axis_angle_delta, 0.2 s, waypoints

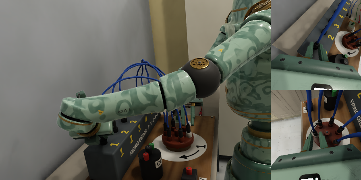R 315 214 900, 3 70 -71, 100 -5 0, 21. L 572 412 958, 17 -72 -67, -97 -24 1, 18. Base. Camera 273 938 1266, 29 -91 -29, -96 -26 -14

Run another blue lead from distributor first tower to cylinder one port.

right position: -0.1 -2.0 1.8; rotation: -0.93 -0.36 -0.01 1.2
left position: -0.6 2.2 2.7; rotation: 0.97 -0.22 0.06 1.3; gripper: 2.8
base: 0.0 0.0 0.1
